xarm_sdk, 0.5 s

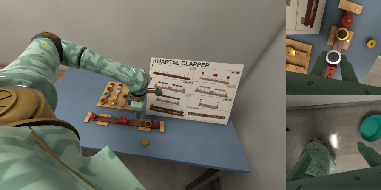R 47 -493 764, -1 0 -100, -72 -69 1, 110. L 369 318 903, 1 1 -100, -79 -61 -2, 33. Base. Head 43 46. Camera 116 55 1401, 51 48 -72, 68 -73 0
right.set_servo_cartesian([47.4, -492.9, 764.2, 179.6, 0.5, -46.2])
right.set_gripper_position(850)
left.set_servo_cartesian([369.5, 317.5, 902.8, -178.9, 0.3, -52.4])
left.set_gripper_position(252)
base.move(0.0, 0.0, 0.0)
head.move(43.1, 45.7)

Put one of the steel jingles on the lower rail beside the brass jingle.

right.set_servo_cartesian([47.1, -492.6, 764.3, 179.7, 0.5, -46.2])
left.set_servo_cartesian([363.5, 305.7, 882.9, -179.4, -0.1, -55.6])
left.set_gripper_position(0)
head.move(43.0, 45.7)
